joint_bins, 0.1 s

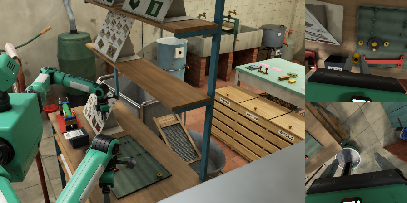R joints 73 53 -53 116 -90 115 -120, 505 -279 1186, 0 0 -100, 0 -100 0, 110. L joints 90 96 -99 118 86 -82 46, 399 526 1038, 0 0 -100, 39 -92 0, 21. Torso joints 744. Base. Camera 621 -1097 1957, 5 90 -44, 100 -5 0

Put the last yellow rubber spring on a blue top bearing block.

127 128 128 128 127 127 128 255 137 140 120 129 126 126 117 0 131 128 128 128
